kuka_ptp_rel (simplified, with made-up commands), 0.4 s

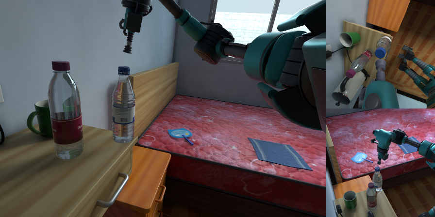R joints 123 60 -61 95 -94 114 94, 445 -275 1054, 19 -4 -98, -86 -50 -15, 0. Torso joints 368. Camera 238 150 1074, 22 -92 -33, -96 -26 9

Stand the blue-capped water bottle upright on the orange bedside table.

PTP_REL {A1 2.19, A2 -1.83, A3 -10.53, A4 -7.98, A5 5.49, A6 -1.22, A7 -3.18}
